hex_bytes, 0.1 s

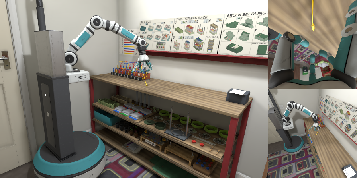R 105 257 1509, 16 97 -16, 60 -22 -77, 40, tips 0 -28 133, 112 -37 129, 17 22 132, -16 23 133, -112 -37 129. Base. Camera 1173, 1 27 96, 100 -2 0

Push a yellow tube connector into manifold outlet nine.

8328328528C17C5960BF8800800800800800800800800800800800800800800800800800800
